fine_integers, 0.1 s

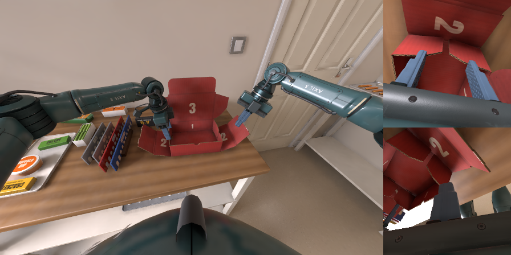R 515 -194 136, -9 39 -92, -43 -85 -32, 0. L 524 102 82, 3 -14 -99, 100 9 1, 62. Base. Head 0 42. Camera 112 0 476, 74 0 -67, 0 -100 0
51530,-19378,13631,-26949,5805,2386,0,52427,10242,8220,20361,22335,-1336,6206,0,0,0,2,7341

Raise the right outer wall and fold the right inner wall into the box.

53070,-21591,13493,-27465,3565,1745,0,52174,10253,7368,20448,22405,-1364,6237,-8,9,-1,-1,7341
